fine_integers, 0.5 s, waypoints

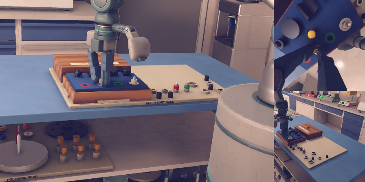R 274 476 67, 0 -1 -100, -60 -80 0, 16. Base. Camera -906 343 455, 94 2 -33, 5 -100 8
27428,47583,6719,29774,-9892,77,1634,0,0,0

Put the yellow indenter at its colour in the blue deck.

27379,47450,7479,29817,-9992,5,3143,2,42,1
